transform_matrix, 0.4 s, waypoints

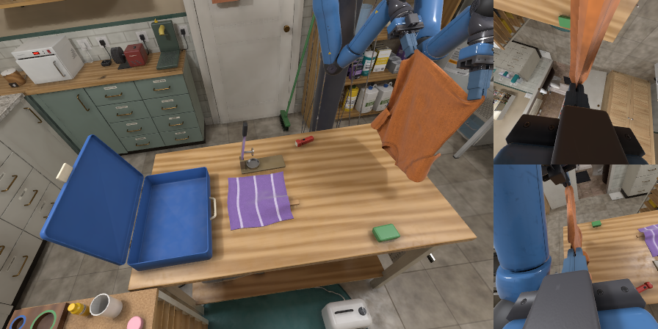R 417 2 444, 84 -1 -55, -1 -100 1, 3. L 700 3 447, 64 -17 -75, 7 98 -17, 3. Base. Camera 1153 -651 837, -66 3 -75, 14 99 -8
right matrix: 0.546 -0.008 0.837 0.417 0.001 -1.000 -0.011 0.002 0.837 0.007 -0.546 0.444; gripper: 0.003
left matrix: -0.766 0.068 0.639 0.700 -0.054 0.984 -0.170 0.003 -0.640 -0.165 -0.750 0.447; gripper: 0.003
base: 0.000 0.000 0.000

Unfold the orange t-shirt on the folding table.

right matrix: 0.544 -0.007 0.839 0.415 0.007 -1.000 -0.012 0.004 0.839 0.013 -0.544 0.444; gripper: 0.001
left matrix: -0.764 0.066 0.642 0.699 -0.058 0.983 -0.171 0.005 -0.642 -0.168 -0.748 0.447; gripper: 0.001
base: -0.023 0.024 -0.003
